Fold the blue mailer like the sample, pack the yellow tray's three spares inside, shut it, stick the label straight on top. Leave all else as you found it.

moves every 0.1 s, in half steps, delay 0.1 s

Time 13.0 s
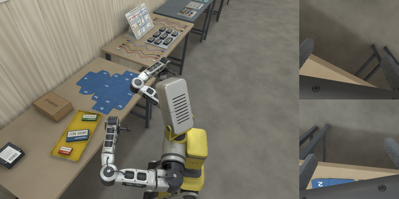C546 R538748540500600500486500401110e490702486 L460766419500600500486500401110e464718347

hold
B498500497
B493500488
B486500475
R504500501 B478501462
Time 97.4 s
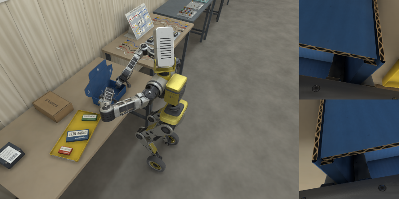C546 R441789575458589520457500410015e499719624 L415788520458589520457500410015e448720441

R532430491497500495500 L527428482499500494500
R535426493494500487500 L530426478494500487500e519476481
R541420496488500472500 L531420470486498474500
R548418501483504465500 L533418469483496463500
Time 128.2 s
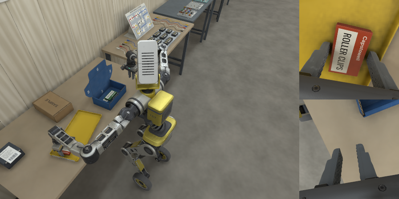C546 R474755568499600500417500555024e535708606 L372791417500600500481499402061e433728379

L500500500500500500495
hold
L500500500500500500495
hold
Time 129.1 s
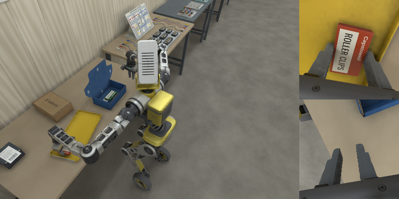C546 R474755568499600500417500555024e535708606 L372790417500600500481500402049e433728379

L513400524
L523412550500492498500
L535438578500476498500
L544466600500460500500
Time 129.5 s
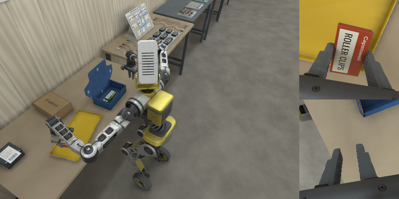C546 R474755568499600500417500555024e535708606 L375770422500600500483500401048e432727380

L548486610500450500500
L552496615502446500500
L553500617502444498500e455462546
L553500617502444498500e451452557
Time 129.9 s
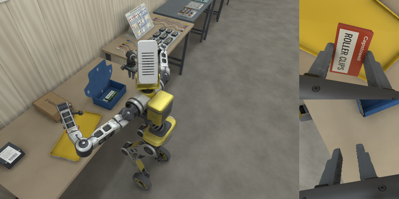C546 R474755568499600500417500555024e535708606 L385765445499600499517499401048e424721386

L553498619502444500500
L553498619502444500500
L553498619502442498500
L553498619502442498500
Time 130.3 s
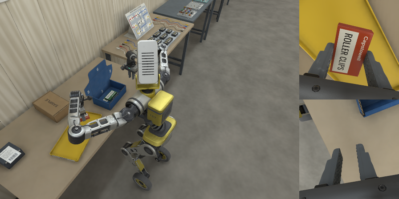C546 R474755568499600500417500555024e535708606 L397765470499600499556500417048e413711401

L553498619502444500500e465456612
L553498619502450500500e474458618
L553500619502458500500e484466621
L551504619502472498500e492478624
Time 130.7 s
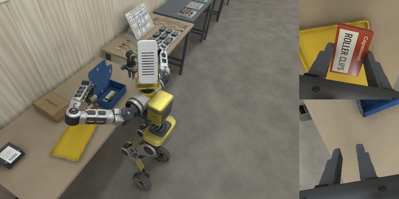C546 R474755568499600500417499555024e535708606 L408764496499600499584500446048e406702424

L551508619502486498500e502488626
L551508621502496500500e512494625
L551510621e522500627
L551508621
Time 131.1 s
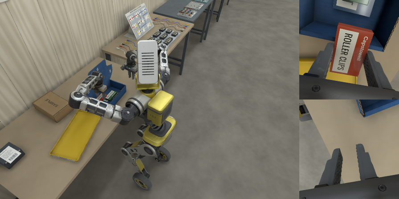C546 R474755568499600500417500555024e535708606 L420765521500600499590500457048e406698452

L551508619
L539508593
L518504545
hold
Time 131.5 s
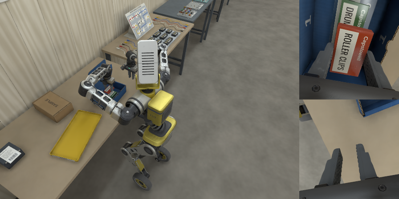C546 R474755568499600500417500555024e535708606 L430767545500600499590500457048e413701476

hold
hold
L500536502500500500490
L498568502
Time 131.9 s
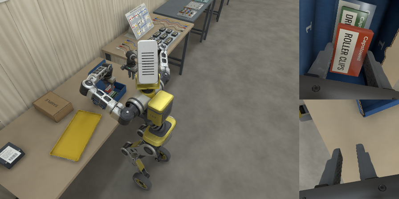C546 R474755568499600500417500555024e535708606 L431767546500600500590500457048e414701476

L500568500
L500546500
L500534500
L500528500
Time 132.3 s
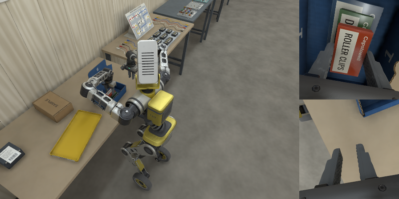C546 R474755568499600500417500555024e535708606 L430780546500600500590500457048e413707478

L500516500
L500504500500500500515
hold
hold
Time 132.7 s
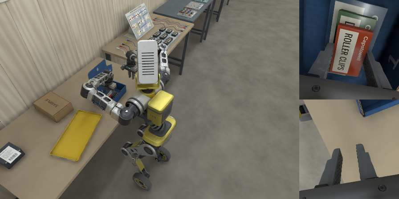C546 R474755568499600500417500555024e535708606 L430783546500600500590500457048e412709479

hold
L500494498
L499460494
L496426487
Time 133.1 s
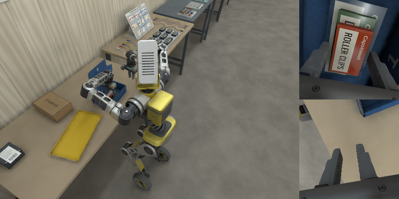C546 R474755568499600500417500555024e535708606 L431782546500600500590500457063e412709479

L487416462e493448454
L477428434
L473448407500504500500
L476466389500508500500
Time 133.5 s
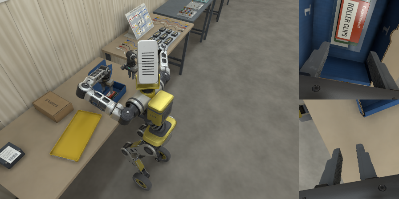C546 R474755568499600500417500555024e535708606 L427766535500600500590500457063e410699469

L479474382498510500500
L479476380498510500500
L479476382498510500500e496500374
L479474380498510500500e509504374
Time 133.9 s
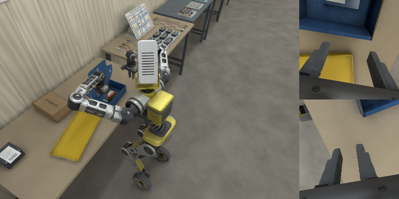C546 R474755568499600500417500555024e536708606 L422760510500600501587501450063e406697443

L479474380498508500500e517514373
L480478388498508500500e524524382
L488488431
L496496475498502498500
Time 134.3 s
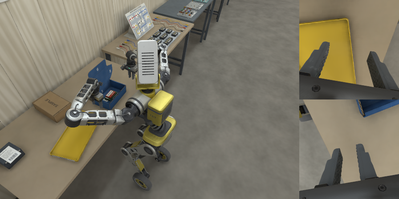C546 R474755568499600500417500555024e536708606 L418755486499600501584501445063e409700416

hold
hold
hold
B503500510
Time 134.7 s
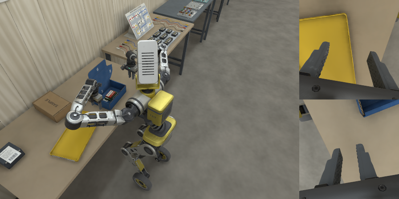C546 R474755568499600500417500555024e536708606 L418754485500600500583500445063e410701413

B507500528
R496500499 L498502498 B510500544
B512501551
B511501547
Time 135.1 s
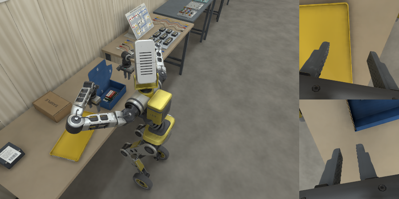C546 R466755566499600500413499549024e524708608 L416754479500600500587500451063e413701407

B508500534
B503500515
L502498502
R502500500
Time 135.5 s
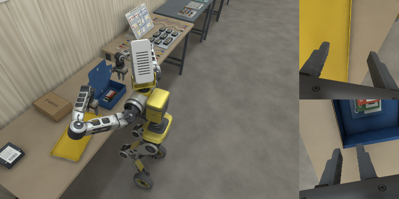C546 R454755562500600500408500540024e507708610 L414754470500600500592500460063e418701398

hold
hold
hold
R496480540480502509500 L502488541
R494462580461502518500 L504478581500502500496
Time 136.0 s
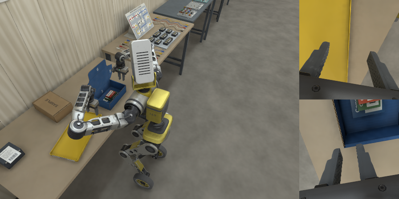C546 R455755562499600500408500540024e508708610 L414754470500600500592500460063e418701398

R495456600450502521500 L507472604500504500500
R492454596452502521500 L503474600500504500490e479464598
R490454594454502522500 L502476595e488466597
R493458590457502520500 L503474589500496500490
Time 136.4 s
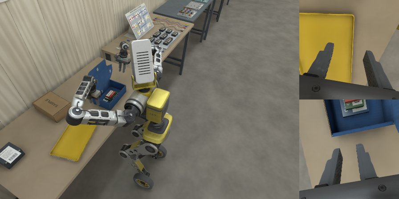C546 R453746581485594468409500542024e528717613 L414749490501600500591499458049e412693418

R489468561472502514500 L495472558503468490500
R482478528 L485470518509436483495
R478482511 L480468497511420479500
R480482511 L482466497509418477500e508494471
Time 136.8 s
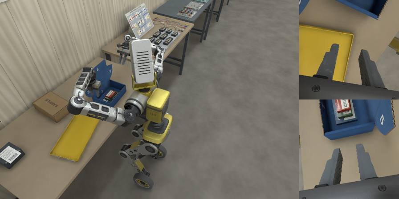C546 R451739595475582449410500543024e531718613 L413743503507600503598494481034e411690429

R482484513 L484468502507418477500e510492471
R482484513 L482468501507418477500e511494469
R482484513 L482468499509418477500e511496465
R482484513 L482468499509418477500e514494464
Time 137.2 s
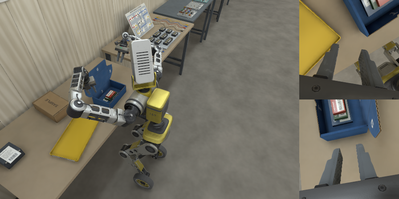C546 R446735597476583449410500543024e526716613 L410736502518597517589477540034e413689422

R482484513 L484468502507418477500
R480486513 L481470503506420475500
R478490509 L480480509501424464500
R479494507 L480490515497430451500
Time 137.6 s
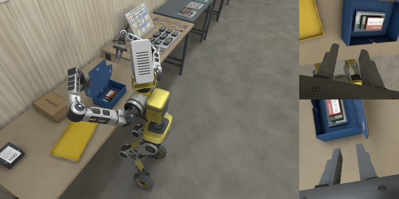C546 R442731600476583449410500543024e520714613 L406729503519592535545461580034e416688415

R479498507 L479496521496434445500
R477498505 L479496521496434445500
R477498505 L479494521496434447500e495506503
R479496505 L479494519496434445500e498504500
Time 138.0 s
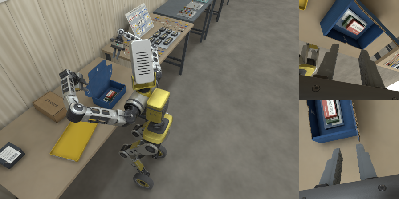C546 R438730602476583449410500543024e515713612 L401727507532583546483458589034e414690417

R479498505 L479494521496434445500
R477498505e479486495 L479496521496434445500
R477496505 L479494519496434445500
R477500505 L481498521497438449500
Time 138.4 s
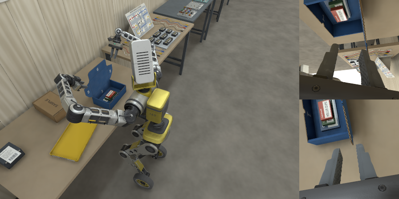C546 R433730603476583449410500543024e510711611 L396726511537569562429479567034e414691416

R464522501 L489518535498462469500
R450540495 L497536546
R464534495 L499530532
R488512498 L501510510500500500500
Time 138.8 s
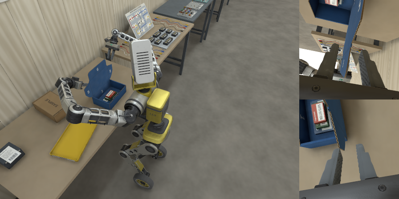C546 R425734603476583449410500543024e504711610 L394729518534562571410500543034e413693418

hold
hold
R497516493 L509520522
R494530489 L520538541
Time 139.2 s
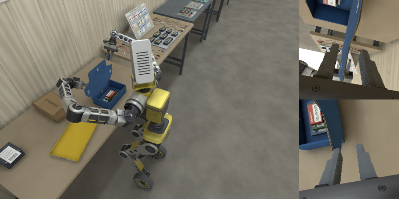C546 R423735602476583450410500543024e502711610 L394731520534562571410500543034e412693419

R494538487 L525546550
R494538487 L523544550
R494538485 L523542550
R494534487 L522540546
